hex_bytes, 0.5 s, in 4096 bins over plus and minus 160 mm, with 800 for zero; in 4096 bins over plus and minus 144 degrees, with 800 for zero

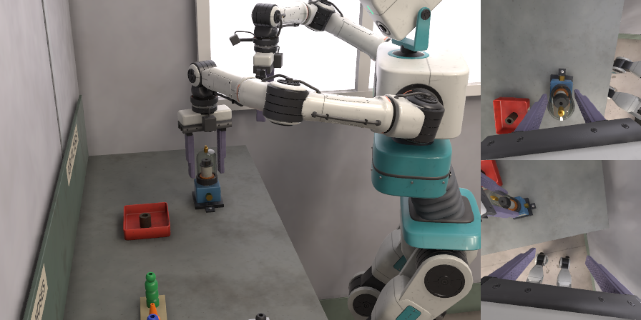R 65 549 1644, 0 100 0, 20 0 98, 128. L -94 658 1473, 0 100 0, 93 0 36, 68. Camera 748, 0 39 92, 100 1 0

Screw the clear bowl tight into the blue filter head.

8008008008008008000007FE8048038008007FEE7D
